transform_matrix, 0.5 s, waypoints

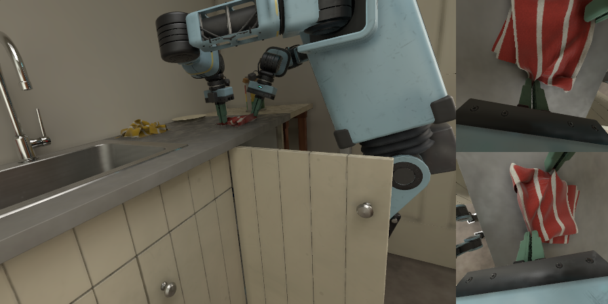R 384 -60 944, 33 21 -92, 94 -4 33, 3. L 463 63 940, 0 -10 -100, -99 13 -1, 5. Base. Camera -75 843 1064, 55 -80 -26, -84 -53 -12
right matrix: -0.035 0.942 0.334 0.384 0.977 -0.039 0.212 -0.060 0.213 0.334 -0.918 0.944; gripper: 0.003
left matrix: -0.130 -0.992 -0.003 0.463 -0.987 0.129 -0.097 0.063 0.097 -0.009 -0.995 0.940; gripper: 0.005
base: 0.000 0.000 0.000

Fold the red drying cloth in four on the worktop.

right matrix: -0.034 0.943 0.332 0.384 0.977 -0.040 0.212 -0.060 0.213 0.332 -0.919 0.943; gripper: 0.001
left matrix: -0.160 -0.987 -0.024 0.475 -0.980 0.162 -0.112 0.055 0.114 0.006 -0.993 0.958; gripper: 0.007
